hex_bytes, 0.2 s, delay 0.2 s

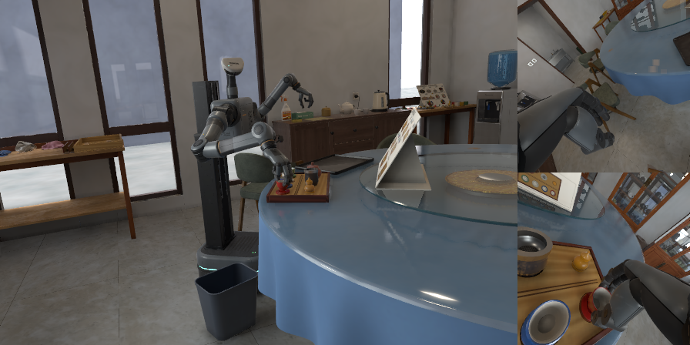R 69 380 1442, 0 100 0, 52 0 -85, 40, tips 17 18 123, 26 74 125, 6 74 125, -13 42 57. L 316 166 2614, -1 100 0, -98 -1 18, 22, tips 17 -28 123, 25 -66 125, 6 -66 124, -13 -40 67. Base. Camera 1212, -2 23 97, 100 7 0

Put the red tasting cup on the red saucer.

80080080080080080091B7F97A180880084080680083B8087FF7F3808800800800800800800C41800800800800800800800800800800800800800800800
